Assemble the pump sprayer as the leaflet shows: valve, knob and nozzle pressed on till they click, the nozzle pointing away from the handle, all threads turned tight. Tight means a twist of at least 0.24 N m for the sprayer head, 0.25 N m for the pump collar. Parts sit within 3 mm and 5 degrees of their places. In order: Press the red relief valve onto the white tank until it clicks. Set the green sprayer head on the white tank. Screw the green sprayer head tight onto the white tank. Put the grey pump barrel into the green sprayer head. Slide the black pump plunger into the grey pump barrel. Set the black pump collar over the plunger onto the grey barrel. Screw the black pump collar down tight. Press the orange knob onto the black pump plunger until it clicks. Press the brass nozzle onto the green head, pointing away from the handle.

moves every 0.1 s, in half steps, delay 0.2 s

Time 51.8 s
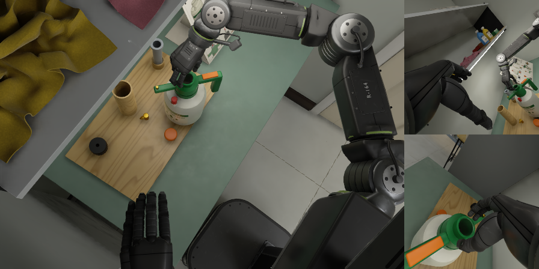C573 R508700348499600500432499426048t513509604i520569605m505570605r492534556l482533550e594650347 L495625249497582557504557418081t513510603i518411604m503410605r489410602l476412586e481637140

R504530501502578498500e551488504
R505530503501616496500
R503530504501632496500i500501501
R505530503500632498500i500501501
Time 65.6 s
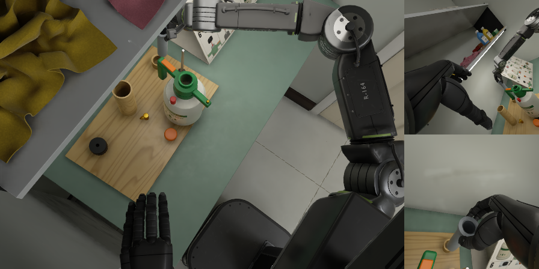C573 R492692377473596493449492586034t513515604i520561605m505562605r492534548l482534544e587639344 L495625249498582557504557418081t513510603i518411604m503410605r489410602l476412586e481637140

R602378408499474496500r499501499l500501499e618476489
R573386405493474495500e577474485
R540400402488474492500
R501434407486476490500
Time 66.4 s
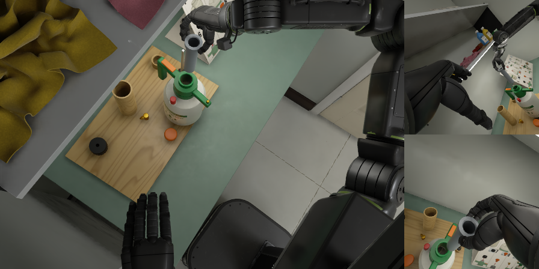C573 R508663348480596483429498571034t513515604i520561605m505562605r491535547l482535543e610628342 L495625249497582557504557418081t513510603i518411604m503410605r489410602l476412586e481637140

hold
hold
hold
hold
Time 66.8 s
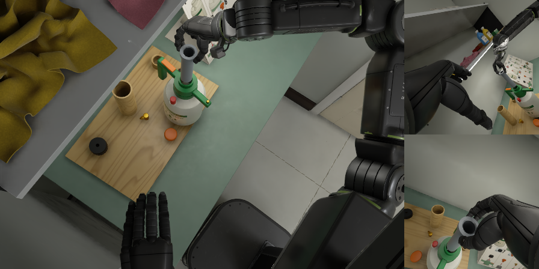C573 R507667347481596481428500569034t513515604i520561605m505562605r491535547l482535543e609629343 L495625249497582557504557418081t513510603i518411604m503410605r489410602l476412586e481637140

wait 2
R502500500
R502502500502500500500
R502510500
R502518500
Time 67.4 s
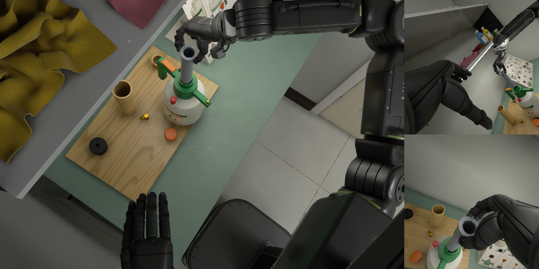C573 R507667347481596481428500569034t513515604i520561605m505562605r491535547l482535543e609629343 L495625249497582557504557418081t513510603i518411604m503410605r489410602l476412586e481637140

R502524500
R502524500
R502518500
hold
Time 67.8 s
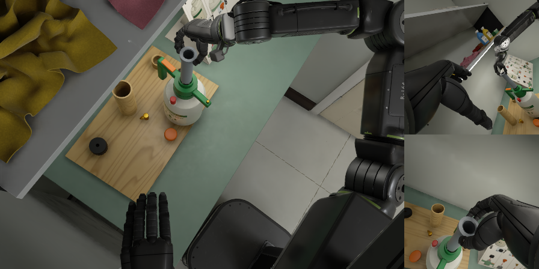C573 R507670347481596481428499569034t513515604i520561605m505562605r491535547l482535543e609630343 L495625249497582557504557418081t513510603i518411604m503410605r489410602l476412586e481637140

hold
hold
hold
R504514497
R504530497502500500500e498504502
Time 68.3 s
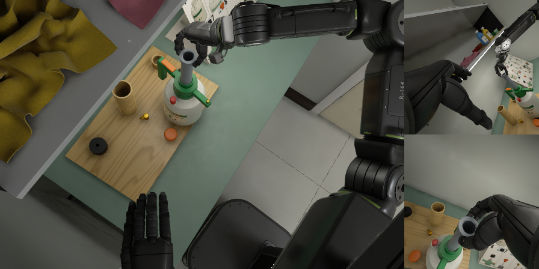C573 R507672347481596481428499569034t513515604i520561605m505562605r491535547l482535543e609631343 L495625249497582557504557418081t513510603i518411604m503410605r489410602l476412586e481637140

R504554497e497512505
R504572497e495518507
R504590497e493528509
R504600497e489532510
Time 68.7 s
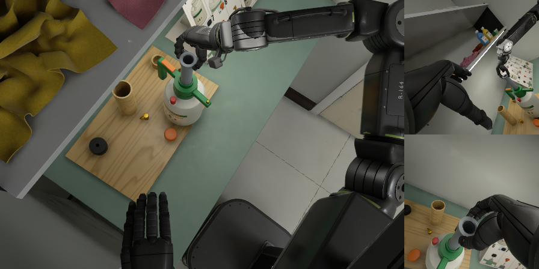C573 R507677347481597482428499569034t513515604i520561605m505562605r491535547l482535543e609631344 L495625249497582557504557418081t513510603i518411604m503410605r489410602l476412586e481637140

R504598497e489534510
R502586498e487530508
R502566498e487524506
R502548498e488514504
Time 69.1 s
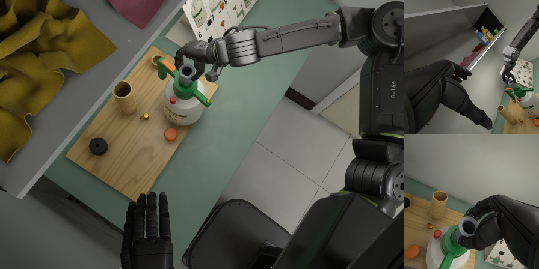C573 R507694347481597482428499569034t513515604i520561605m505562605r491535547l482535543e607637346 L495625249497582557504557418081t513510603i518411604m503410605r489410602l476412586e481637140

R504528497e494510503
hold
hold
hold
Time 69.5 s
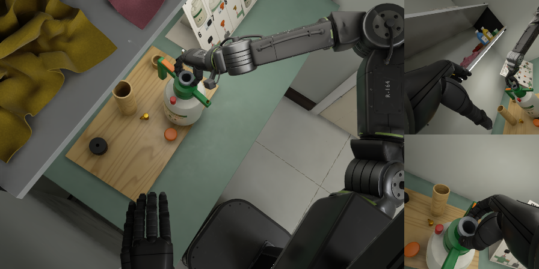C573 R507699347481597482428499569034t513515604i520561605m505562605r491535547l482535543e606639346 L495625249497582557504557418081t513510603i518411604m503410605r489410602l476412586e481637140

R502502500
hold
R502498500
hold
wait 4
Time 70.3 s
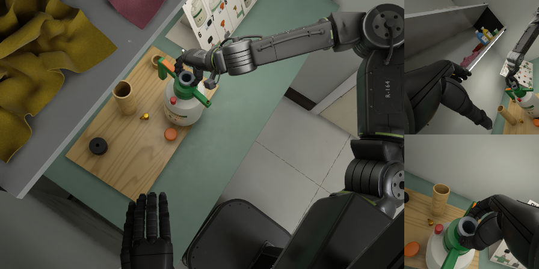C573 R507699347481597482428499569034t513515604i520561605m505562605r491535547l482535543e606639346 L495625249497582557504557418081t513510603i518411604m503410605r489410602l476412586e481637140

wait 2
Rt500518496m500491497r500501500
Rt500508499i499495499m500496499
R502502498t500499500i500501500m500500501r500499500
Rm500501500r500499500
Rt500499500i500502500m500502500
Rt500498500i500502500m500502500
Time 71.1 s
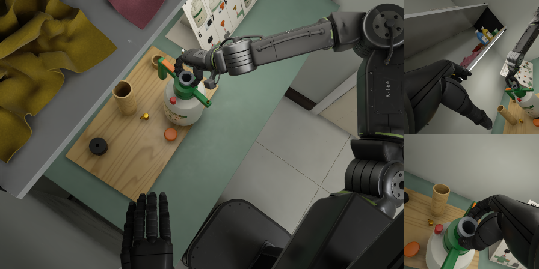C573 R507700347481597482428499569036t513514605i520562605m505563606r491535547l482535543e606639346 L495625249497582557504557418081t513510603i518411604m503410605r489410602l476412586e481637140

Rt500497500i500503500m500503500
Rt500491500i500509500m500509500r500499503l500499501
Rt500493500l500498505
Rr500499506l500499503
Rt500499500l501498503
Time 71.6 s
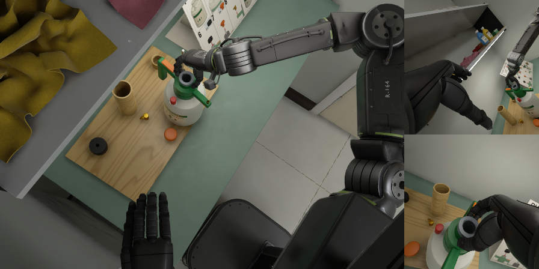C573 R507700347481597482428499569049t513508605i520569605m505570606r492534548l482535543e606639346 L495625249497582557504557418081t513510603i518411604m503410605r489410602l476412586e481637140

Rl501499503
R502498500r500500502
R502488500
R502472500r500500502l500500501
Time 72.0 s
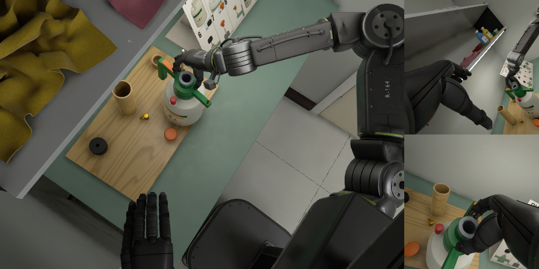C573 R507700347481597482428499569055t513505605i520572605m505573605r492533554l482532548e606639346 L495625249497582557504557418081t513510603i518411604m503410605r489410602l476412586e481637140

R505446503499502504500l500500501
R508420511498506511500
R517418532493516521500
R530432556490528536500
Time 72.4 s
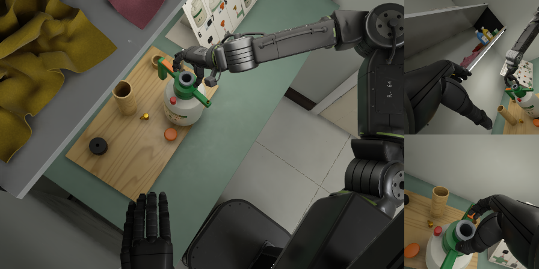C573 R508694347479596482429498570055t513505605i520573605m505573605r492533556l482532550e608638346 L495625249497582557504557418081t513510603i518411604m503410605r489410602l476412586e481637140

R542470580484536549500
R549508597479540558500e590558491
R550546603473540559500e580568491
R547574602469536558500
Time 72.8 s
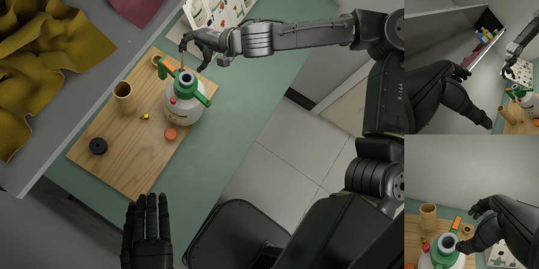C573 R511685356460590481440490579055t513505605i520573605m505573605r492533556l482532550e617641345 L495625249497582557504557418081t513510603i518411604m503410605r489410602l476412586e481637140

R540598593466532552500
R532614584465528546500
R522618569466522540500
R509614551469518534500
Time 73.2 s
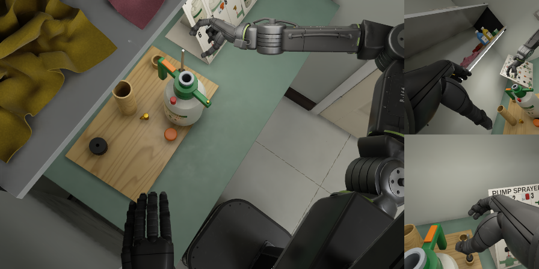C573 R516696372431569478460489591055t513505605i520573605m505573605r492533556l482532550e627651344 L495625249497582557504557418081t513510603i518411604m503410605r489410602l476412586e481637140

R493596532476512524500
R480572513484508515500
R478546502491506508500
hold
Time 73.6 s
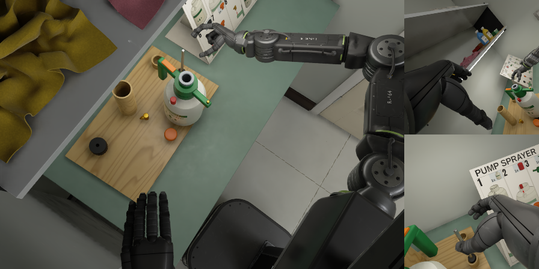C573 R517712380418552475470498595055t513505605i520573605m505573605r492533556l482532550e626663344 L495625249497582557504557418081t513510603i518411604m503410605r489410602l476412586e481637140

R491510495
hold
hold
hold
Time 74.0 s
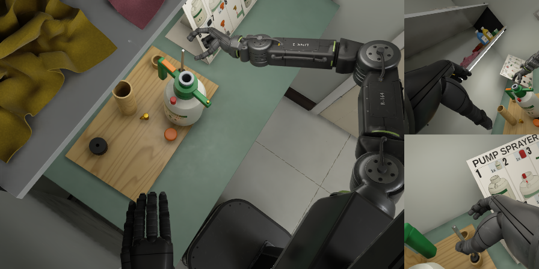C573 R514717380417550475472500596055t513505605i520573605m505573605r492533556l482532550e623669344 L495625249497582557504557418081t513510603i518411604m503410605r489410602l476412586e481637140

hold
hold
hold
R500496498
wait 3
R499500496i500499500m500499500
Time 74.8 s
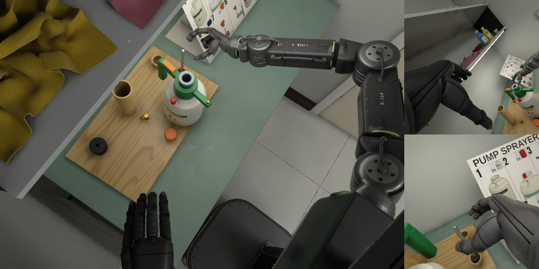C573 R514716380417550475472500596055t513505605i520573605m505573605r492533556l482532550e623670344 L495625249497582557504557418081t513510603i518411604m503410605r489410602l476412586e481637140

R487506492t500506500i500493500m500494500
R474514488t500511500i500488500m500488500
R463520486502500500500t499511500i500488500m500488500
R461522486t499511500m500489500
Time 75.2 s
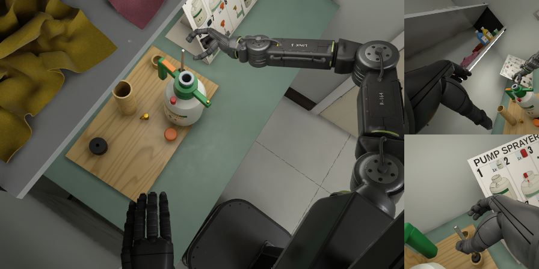C573 R513717380417550475472500596048t513508605i520568605m505570606r492533556l482532550e622670344 L495625249497582557504557418081t513510603i518411604m503410605r489410602l476412586e481637140

R472518488t500508500i500495500m500494500
Rt500504500i500497500
Ri500499500m500498500
R500500498t501507498i499496499m500496498r500500499
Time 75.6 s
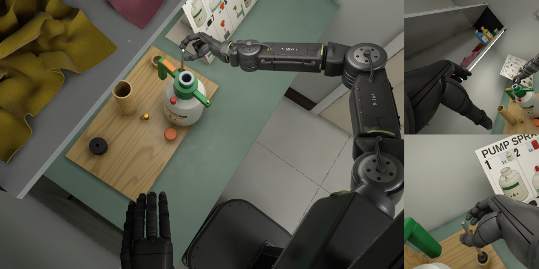C573 R507720378417550476472500596025t513520605i520558605m505557606r492533556l482532550e617673344 L495625249497582557504557418081t513510603i518411604m503410605r489410602l476412586e481637140

Rt500502500i500499500m500500499r500501500
Rm500501500
Rt500500501i500499501m500499501
Rt500504500i500496500m500496501
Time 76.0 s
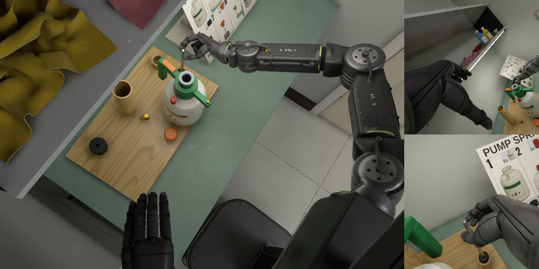C573 R507721378417550476472500596020t513524604i520556605m505556605r492534555l482532550e617674344 L495625249497582557504557418081t513510603i518411604m503410605r489410602l476412586e481637140

Rt500506500i500494500m500495500
Rt500506500i500494500m500495500
Rt500505500i500495500m500495500
Rt500505500i500494500m500495500
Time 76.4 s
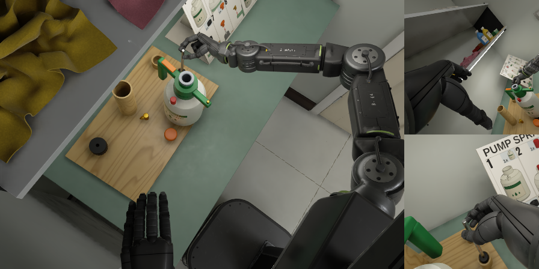C573 R506721378417550476472500596011t513528605i520551606m505551605r492534556l482532550e617674344 L495625249497582557504557418081t513510603i518411604m503410605r489410602l476412586e481637140

Rt500502500i500494500m500494500
Rt500504499i499498499m500498499
Rt501512495i498496497m500496497r500500498l500501499
Rt502520492i498494496m499494496l501500498
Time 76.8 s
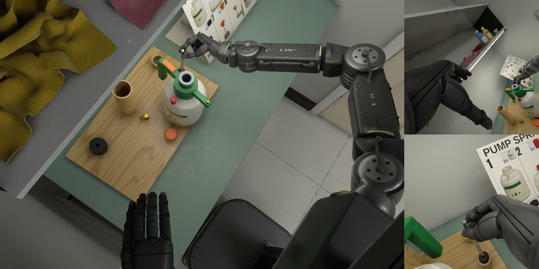C573 R507721378417550476472499596005t513529606i521546606m505547606r492534556l482532550e617674344 L495625249497582557504557418081t513510603i518411604m503410605r489410602l476412586e481637140

R502494500t502520492i498492497m499492496r500500498l501500498
R502478500t502517493i498491497m499491496r500500498l501500498
R502456498r500500498l501500498
R501424496t502517493r500500498l500500498
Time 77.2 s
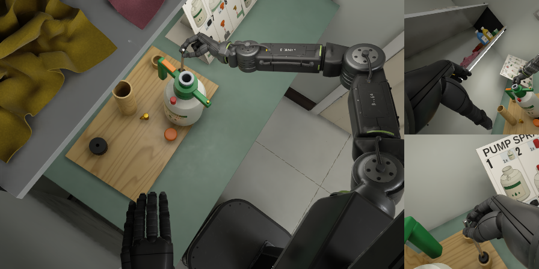C573 R507720378417550476472500596003t513532604i519547605m505548605r492534553l483533548e617674344 L495625249497582557504557418081t513510603i518411604m503410605r489410602l476412586e481637140

R501396492r500500498l500500498
R503364483
R506340473500502500500m500492496r500500498l500500498
R509326458
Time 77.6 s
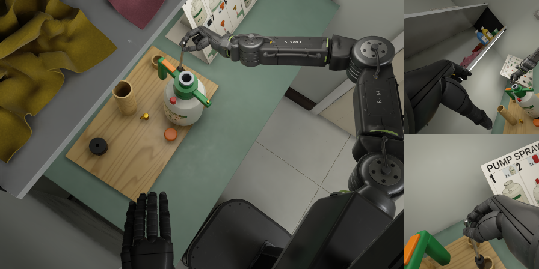C573 R506709378417550476472499596003t513532604i519547605m504547605r492534551l482533545e618668346 L495625249497582557504557418081t513510603i518411604m503410605r489410602l476412586e481637140

R511322445502502500500
R511322433t501517493r500501498l500501499
R510326425502500500500e521448490
R506340412
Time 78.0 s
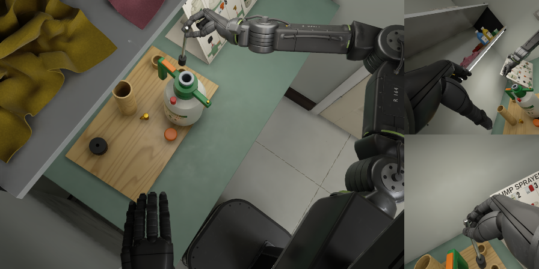C573 R508682372416550478474499597003t513532604i519547605m505547605r492534549l482533544e623656345 L495625249497582557504557418081t513510603i518411604m503410605r489410602l476412586e481637140

R504360400500498500500
R501406394
R500454401498496500500r499501499l500501500
R498500427
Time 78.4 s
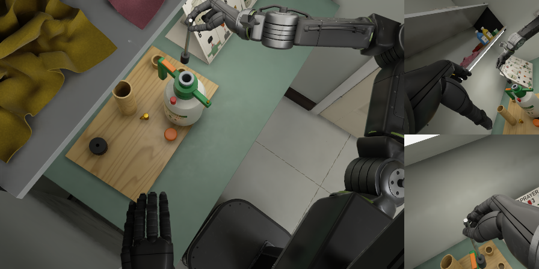C573 R508658359416550478474498597003t513532604i519547605m505547605r492535548l482534543e626648344 L495625249497582557504557418081t513510603i518411604m503410605r489410602l476412586e481637140

R499526458498496500500
R501528482
hold
hold
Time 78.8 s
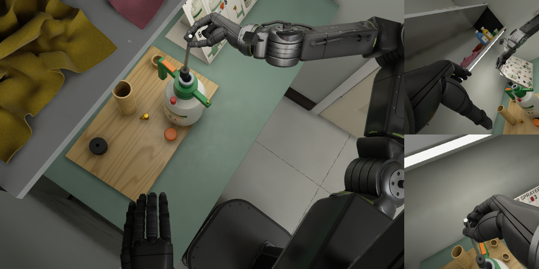C573 R508657348417550477472499596003t513532604i519547605m505547605r491536547l482535543e625647344 L495625249497582557504557418081t513510603i518411604m503410605r489410602l476412586e481637140

hold
hold
hold
R501500496504500497500
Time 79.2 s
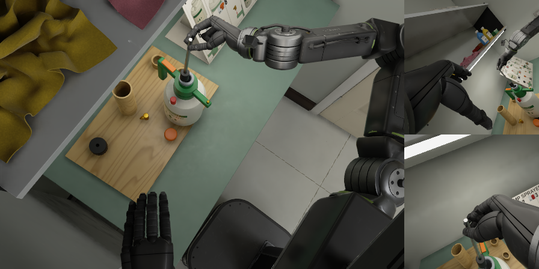C573 R508659347417550476472499596003t513532604i519547605m505547605r491536547l482535543e626648344 L495625249497582557504557418081t513510603i518411604m503410605r489410602l476412586e481637140

R501500494507500495500
R501500492513500492500
R501502492513500492500
R501508494511500494500t500517493
R501516496
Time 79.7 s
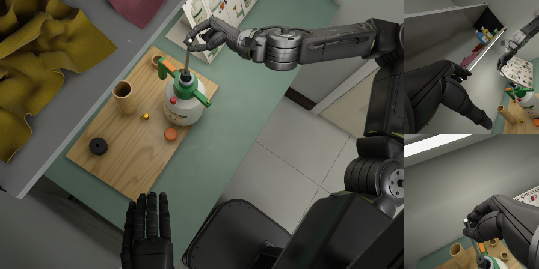C573 R508659347418553477472497596003t513532604i519547605m505547605r491536547l482535543e625647344 L495625249497582557504557418081t513510603i518411604m503410605r489410602l476412586e481637140

R502524498
R502526498
hold
R504510497
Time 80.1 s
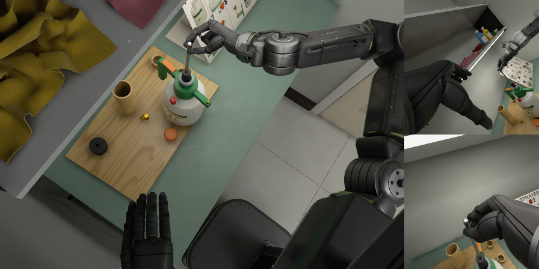C573 R508662346419556480472493596003t512532604i519547605m505547605r491536547l482535543e624648345 L495625249497582557504557418081t513510603i518411604m503410605r489410602l476412586e481637140

hold
hold
hold
R502514500
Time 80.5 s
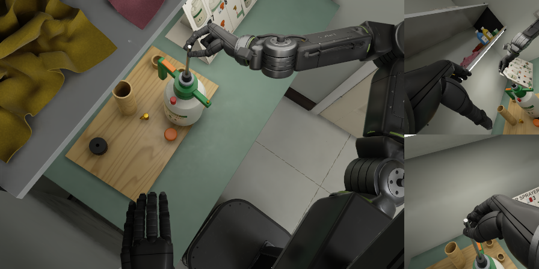C573 R508664346419556480472493596003t512532604i519547605m505547605r491536547l482535543e624649345 L495625249497582557504557418081t513510603i518411604m503410605r489410602l476412586e481637140

R502530500
R502556500498500498500
R502574500
R502594500e496520503
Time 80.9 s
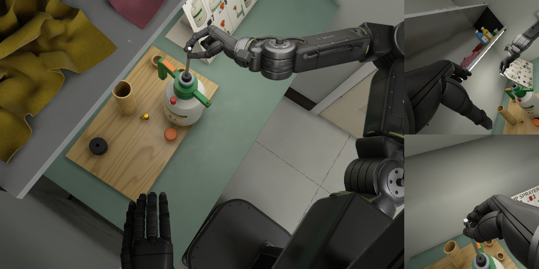C573 R508668346420556480472494596003t512532604i519547605m505547605r491536547l482535543e625650345 L495625249497582557504557418081t513510603i518411604m503410605r489410602l476412586e481637140

R502604500500500500500
R502602498
R504590497
R503570495
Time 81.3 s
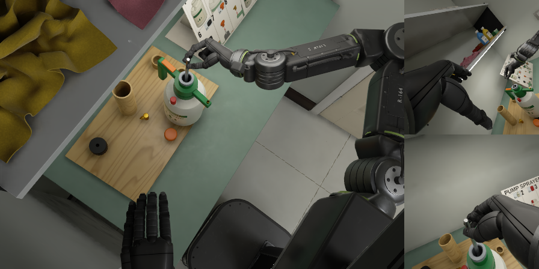C573 R508681347420556480472494596003t512532604i519547605m505547605r491536547l482535543e624653345 L495625249497582557504557418081t513510603i518411604m503410605r489410602l476412586e481637140

R503552495
R502530498
hold
R502504500
